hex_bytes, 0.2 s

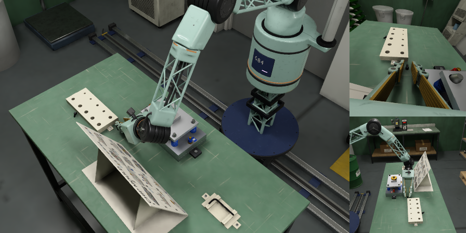R -236 1170 1002, -46 62 64, 81 0 59, 28. Base. Camera 1198, -1 75 66, 100 1 0

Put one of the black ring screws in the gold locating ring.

800800800800800800FFF800800800
